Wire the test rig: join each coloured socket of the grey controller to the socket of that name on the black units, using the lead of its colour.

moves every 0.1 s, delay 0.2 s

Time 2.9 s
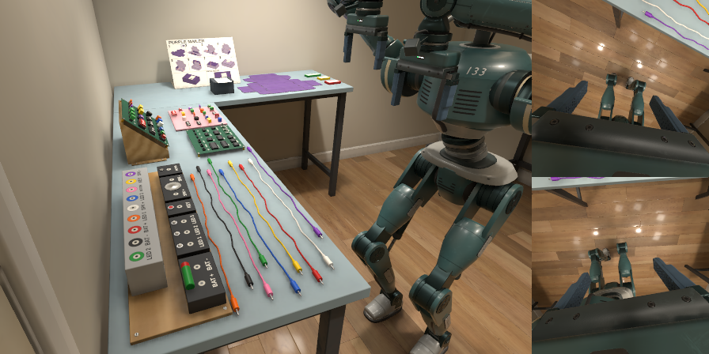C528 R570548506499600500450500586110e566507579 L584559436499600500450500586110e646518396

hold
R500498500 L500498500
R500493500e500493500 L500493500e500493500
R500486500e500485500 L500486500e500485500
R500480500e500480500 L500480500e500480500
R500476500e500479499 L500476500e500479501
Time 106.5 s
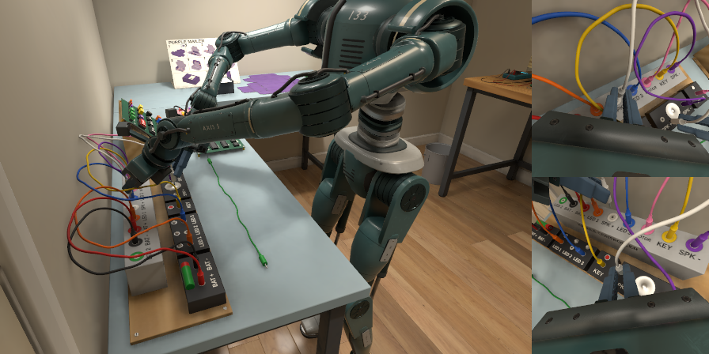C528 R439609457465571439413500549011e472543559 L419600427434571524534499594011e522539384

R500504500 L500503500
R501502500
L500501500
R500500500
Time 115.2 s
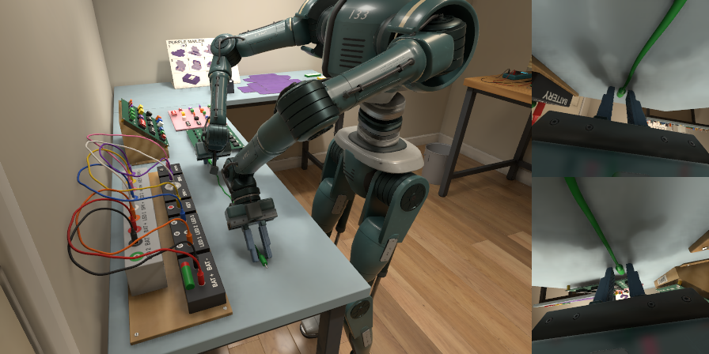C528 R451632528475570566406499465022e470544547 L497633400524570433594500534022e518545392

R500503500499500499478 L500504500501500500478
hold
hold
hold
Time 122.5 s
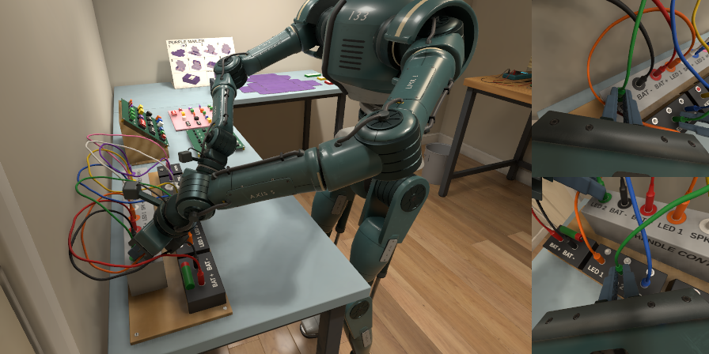C528 R454620415465570438413500549011e475556519 L435610382433571524534500594011e544548366

L501498500500500500500
hold
hold
R500500500500500500511 L501498500500500500511
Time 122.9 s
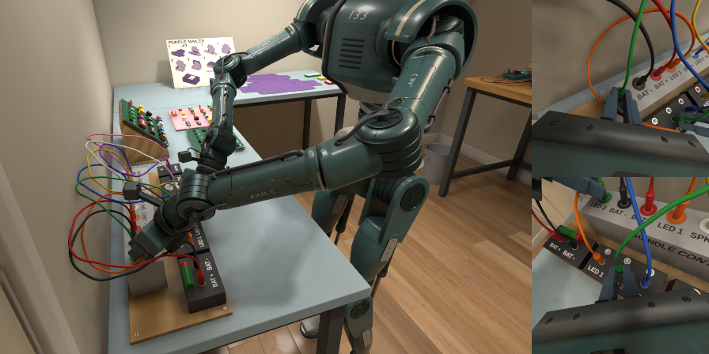C528 R454620415465571438413500549011e475555519 L435610382433570524534500594011e544548366

hold
hold
L500500500
R500500500 L500499500
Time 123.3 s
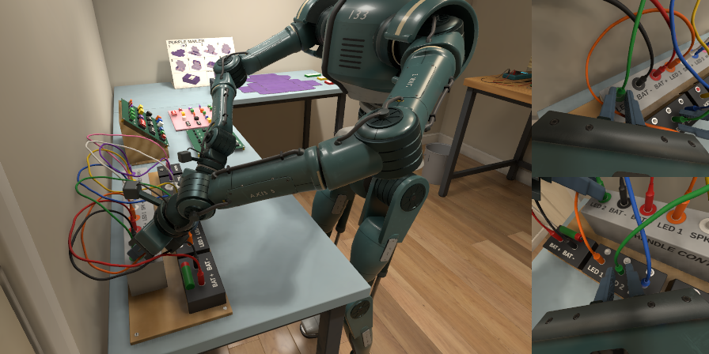C528 R454620415465571438413500549022e475555519 L435610382433570524534500594020e544548366

R502496503 L502491499
R503490506 L505481498
R504484509 L506469498
R505480510 L505460498e508477489
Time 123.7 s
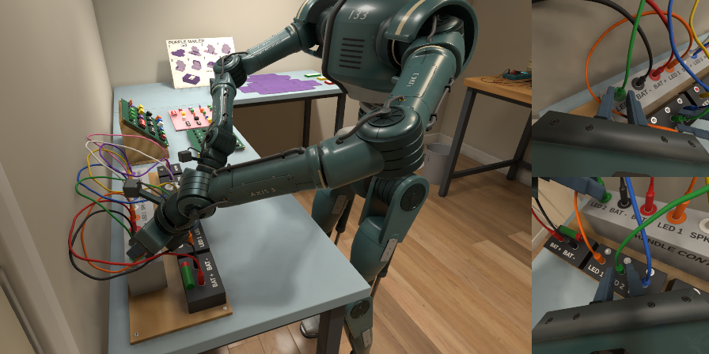C528 R454620415465571438413500549022e475555520 L436609382433570524534500594022e544547365

R505477511 L503454498e507475490
R506475511 L504452500e509477491
R507477511 L510456501e512480491
R508481512500500500533 L519464501500500500533e518483490
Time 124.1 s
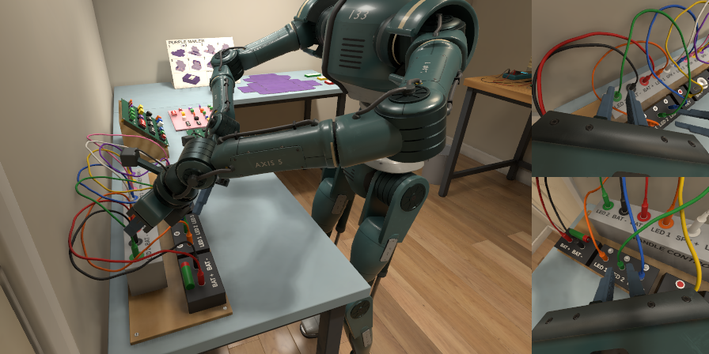C528 R457611420465571438413500549022e472551526 L438592381433570524533500594022e548538360

R509483515 L531479501e531488487
R510483517 L542494503e537493487
R511484519 L548504504
R511484520 L550509504
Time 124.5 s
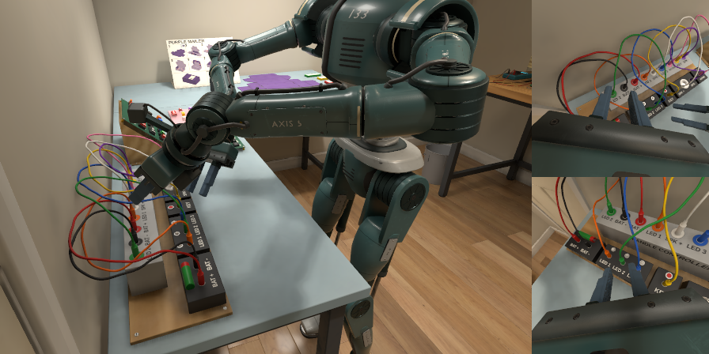C528 R460602426465571438413500549034e470547532 L446577382433570523533500594034e557530356

R512486521 L551513504
R512485521 L550512504
R513485521 L550512504
R513486521e500491518 L548511504
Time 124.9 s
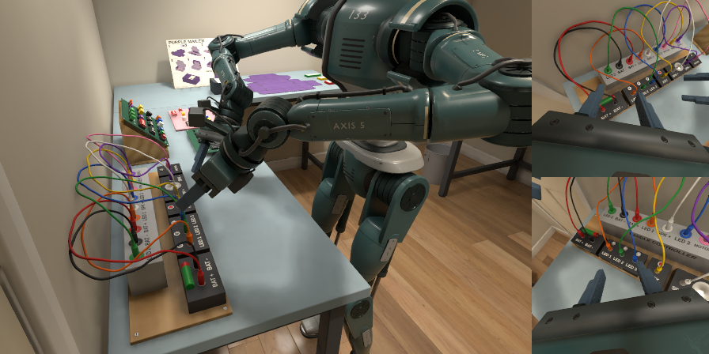C528 R466595434465571438413500549055e469543541 L468580383433570523533501594055e577530351

R511488518e500491515 L543510504
R509490515e500492513 L536509504501500499500
R507492511 L526507502
R504495508 L517504501
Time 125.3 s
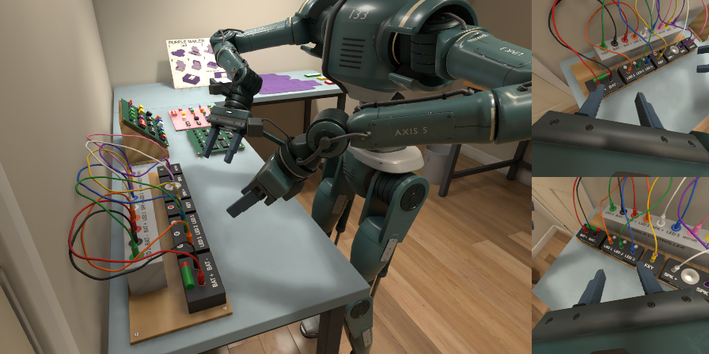C528 R471590442465571438413500549055e469540549 L486584384433570523533501594055e596528352

R502498504 L509502501
hold
hold
hold
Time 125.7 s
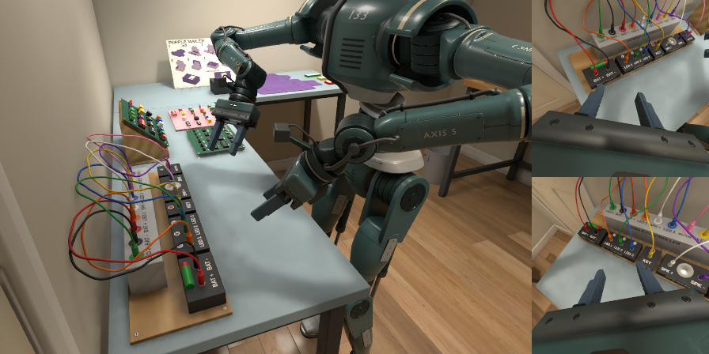C528 R473587447465571438413500549055e469538552 L497587385433571524533500594055e603527353

hold
hold
hold
hold
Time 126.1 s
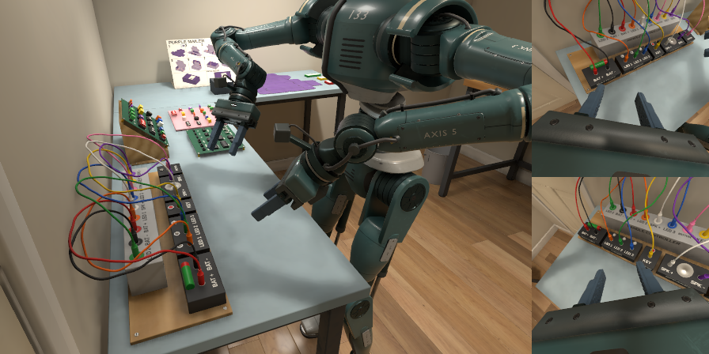C528 R473587447465571438413500549055e469538552 L497587385433571524533500594055e603527353

hold
hold
hold
hold
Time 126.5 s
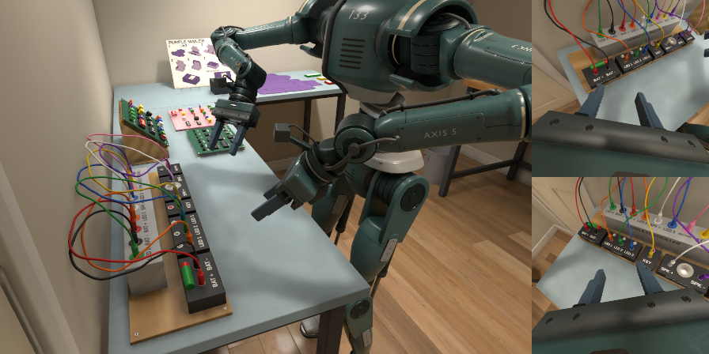C528 R473587447465571438413500549055e469538552 L497587385433571524533500594055e603527353

done
